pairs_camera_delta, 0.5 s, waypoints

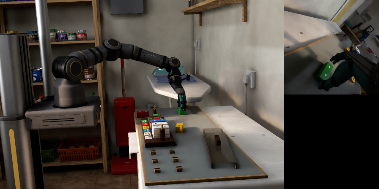R 185 58 1581, 4 98 18, 13 17 -98, 68, tips 13 -1 105, 20 80 105, 5 80 105. Base. Camera 399, -4 -98 -18

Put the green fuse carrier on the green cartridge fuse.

position x=+1 y=+11 z=+2 rotation rx=+0.1 ry=+0.1 rz=-0.1 grip=-6 thumb thumb_x=+0 thumb_y=+5 thumb_z=+0 index index_x=+0 index_y=-5 index_z=+0 middle middle_x=+0 middle_y=-6 middle_z=+0 | base forward=+0 left=+0 turn_left=+0.0
